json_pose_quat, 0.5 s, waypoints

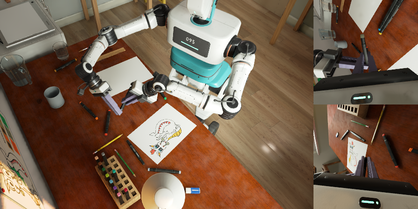R 568 -120 102, -3 67 -74, -5 -74 -67, 12. L 508 -121 122, 25 -63 -74, -41 62 -67, 14. Base. Camera 1034 441 1133, -48 -34 -81, -60 80 2
{"right": {"position": [0.568, -0.120, 0.102], "rotation": [0.357, -0.934, 0.017, 0.023], "gripper": 0.012}, "left": {"position": [0.508, -0.121, 0.122], "rotation": [0.043, -0.246, 0.899, -0.360], "gripper": 0.014}, "base": [0.000, 0.000, 0.000]}

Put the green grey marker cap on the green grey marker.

{"right": {"position": [0.563, -0.121, 0.104], "rotation": [0.357, -0.933, 0.012, 0.036], "gripper": 0.000}, "left": {"position": [0.515, -0.116, 0.121], "rotation": [0.059, -0.254, 0.898, -0.354], "gripper": 0.000}}
